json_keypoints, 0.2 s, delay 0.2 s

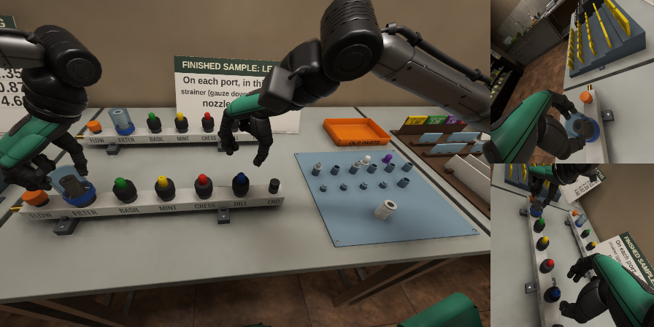R 401 -125 177, -1 0 -100, 82 57 -1, 42, tips 15 18 124, 24 75 125, 7 76 125, -10 40 66, -21 39 59. L 482 203 129, 0 -1 -100, 18 -98 1, 40, tips 17 -20 124, 24 -76 125, 5 -73 125, -10 -43 56, -22 -42 51. Base. Head -19 36. Camera 150 -29 408, 67 -26 -69, -32 -95 5
{"right": {"points": [401.5, -124.4, 296.7, 375.4, -142.6, 176.9, 426.2, -107.0, 176.5], "thumb": [15.1, 18.4, 124.3], "index": [23.8, 75.4, 125.5], "middle": [6.5, 75.5, 125.3], "ring": [-10.3, 40.2, 66.1], "little": [-21.0, 38.8, 59.3]}, "left": {"points": [481.2, 203.5, 249.0, 487.2, 173.6, 129.2, 476.3, 232.2, 128.8], "thumb": [16.7, -20.0, 124.4], "index": [23.6, -75.7, 125.5], "middle": [5.1, -73.4, 125.0], "ring": [-10.0, -43.3, 56.2], "little": [-21.9, -42.0, 50.8]}, "base": [0.0, 0.0, 0.000], "head": [-0.330, 0.620]}

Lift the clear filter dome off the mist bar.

{"right": {"points": [401.4, -124.5, 296.7, 375.1, -142.7, 176.9, 426.2, -107.0, 176.5], "thumb": [15.3, 18.2, 124.4], "index": [23.8, 75.1, 125.6], "middle": [6.6, 75.7, 125.3], "ring": [-10.4, 40.6, 66.4], "little": [-20.6, 38.7, 59.3]}, "left": {"points": [481.6, 203.6, 268.3, 486.2, 181.0, 148.4, 478.0, 224.9, 148.2], "thumb": [17.1, -51.8, 114.3], "index": [22.1, -57.3, 121.4], "middle": [5.6, -58.7, 120.1], "ring": [-10.1, -43.5, 56.1], "little": [-21.3, -41.3, 50.9]}}
